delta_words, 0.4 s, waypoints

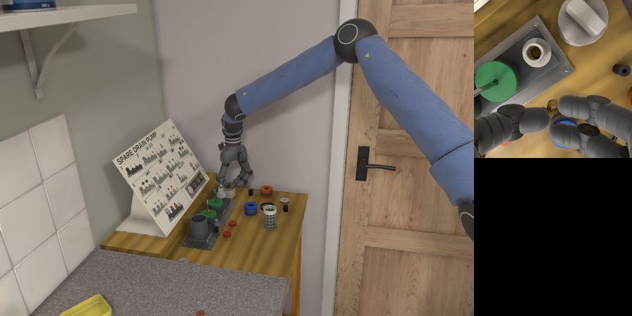R -37 697 1317, -1 100 1, 81 0 59, 3, tips 0 -15 159, 15 14 160, -15 8 159. Base. Camera 795, -2 40 92, 100 4 0

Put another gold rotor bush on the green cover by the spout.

R left 64 up 33 near 35 cw 4 close 3t500502499i500497499m500500499 B500500500
